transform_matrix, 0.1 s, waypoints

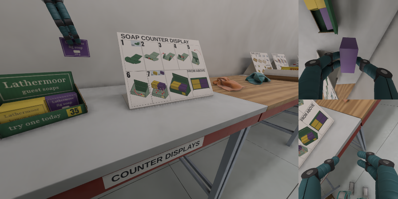R 481 -147 132, 55 33 -77, 11 -94 -33, 42, tips 0 -30 146, 12 29 147, -12 29 147. L 380 476 230, 30 2 -95, 43 89 15, 30, tips 0 24 145, 12 -23 146, -12 -23 147. Base. Head 32 21. Camera 183 49 158, 80 49 -35, 52 -85 0
right matrix: 0.829 0.106 0.549 0.481 -0.100 -0.938 0.331 -0.147 0.550 -0.329 -0.767 0.132; gripper: 0.042; thumb: 0.000 -0.030 0.146; index: 0.012 0.029 0.147; middle: -0.012 0.029 0.147
left matrix: -0.853 0.426 0.301 0.380 0.452 0.892 0.018 0.476 -0.260 0.152 -0.954 0.230; gripper: 0.030; thumb: 0.000 0.024 0.145; index: 0.012 -0.023 0.146; middle: -0.012 -0.023 0.147
base: 0.000 0.000 0.000
head: 0.551 0.359

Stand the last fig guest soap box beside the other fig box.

right matrix: 0.830 0.091 0.550 0.480 -0.113 -0.939 0.326 -0.147 0.546 -0.333 -0.769 0.132; middle: -0.012 0.030 0.147
left matrix: -0.853 0.426 0.302 0.379 0.453 0.891 0.020 0.475 -0.261 0.154 -0.953 0.232; gripper: 0.015; thumb: 0.000 0.009 0.140; index: 0.012 -0.012 0.143; middle: -0.012 -0.011 0.143
base: -0.025 -0.027 0.100
head: 0.542 0.359
